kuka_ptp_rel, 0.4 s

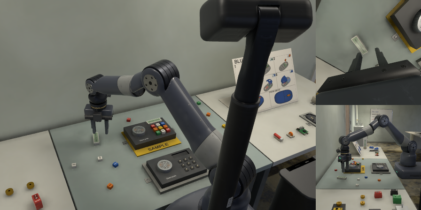R joints -23 58 52 0 71 52, 607 236 68, -1 -1 -100, -48 -88 1, 42. Torso joints 499. Base. Camera -398 534 869, 73 -42 -54, -47 -88 5

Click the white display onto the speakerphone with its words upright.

PTP_REL {A1 -0.27, A2 5.80, A3 -7.33, A4 -0.09, A5 1.58, A6 -13.26}
